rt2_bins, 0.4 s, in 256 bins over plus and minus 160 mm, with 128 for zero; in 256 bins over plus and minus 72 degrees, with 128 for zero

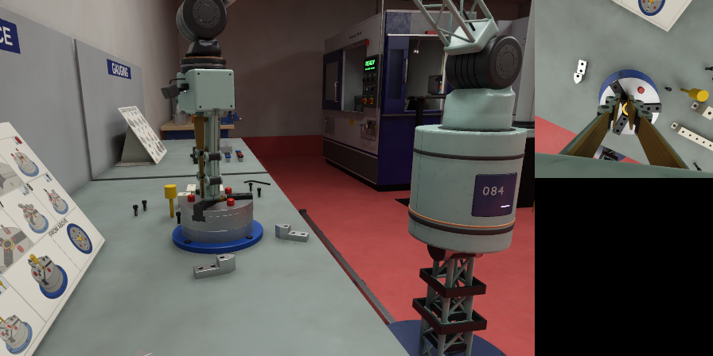R 220 -764 118, 0 0 -100, -94 -34 0, 17. Camera 977 -755 307, -96 15 -22, 15 99 -1

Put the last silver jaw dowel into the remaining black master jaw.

0 127 128 140 128 128 127 229
